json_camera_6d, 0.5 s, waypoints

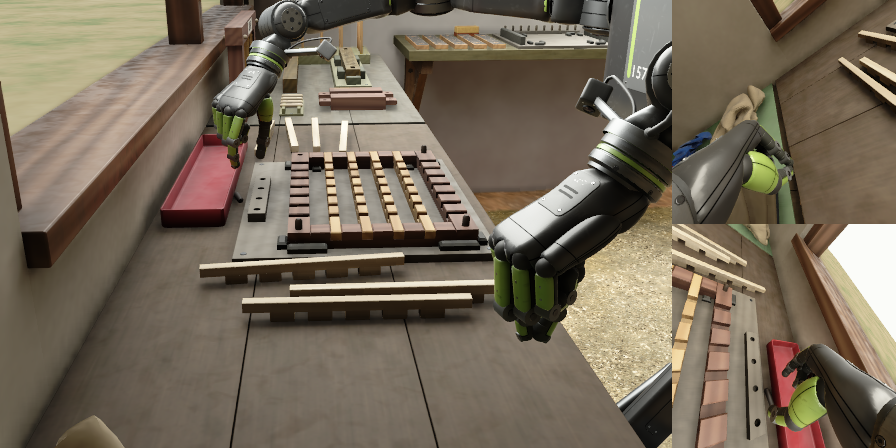R -141 -110 1157, -5 91 40, -55 31 -77, 30, tips 15 16 125, 15 77 125, 6 44 75, -10 40 66, -21 39 60. L 160 85 592, 2 93 37, 98 -9 19, 0, tips 14 -39 123, 19 -49 125, 6 -44 68, -10 -41 60, -21 -40 55. Base. Camera 378, -1 -93 -36
{"right": {"position": [-0.141, -0.110, 1.157], "rotation": [0.832, 0.264, -0.488, -0.552, 0.309, -0.774], "gripper": 0.030, "thumb": [0.015, 0.016, 0.125], "index": [0.015, 0.077, 0.125], "middle": [0.006, 0.044, 0.075], "ring": [-0.010, 0.040, 0.066], "little": [-0.021, 0.039, 0.060]}, "left": {"position": [0.160, 0.085, 0.592], "rotation": [-0.211, -0.358, 0.910, 0.977, -0.092, 0.190], "gripper": 0.000, "thumb": [0.014, -0.039, 0.123], "index": [0.019, -0.049, 0.125], "middle": [0.006, -0.044, 0.068], "ring": [-0.010, -0.041, 0.060], "little": [-0.021, -0.040, 0.055]}, "base": [0.000, 0.000, 0.000]}

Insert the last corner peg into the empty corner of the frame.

{"right": {"position": [-0.153, -0.097, 1.170], "rotation": [0.970, 0.228, 0.083, -0.005, 0.360, -0.933], "gripper": 0.030, "thumb": [0.015, 0.016, 0.125], "index": [0.015, 0.078, 0.125], "middle": [0.006, 0.044, 0.075], "ring": [-0.010, 0.040, 0.066], "little": [-0.021, 0.039, 0.059]}, "left": {"position": [0.160, 0.085, 0.592], "rotation": [-0.211, -0.359, 0.909, 0.977, -0.092, 0.190], "gripper": 0.000, "thumb": [0.015, -0.041, 0.122], "index": [0.019, -0.051, 0.125], "middle": [0.006, -0.044, 0.068], "ring": [-0.010, -0.041, 0.060], "little": [-0.021, -0.040, 0.055]}, "base": [0.000, 0.000, 0.000]}
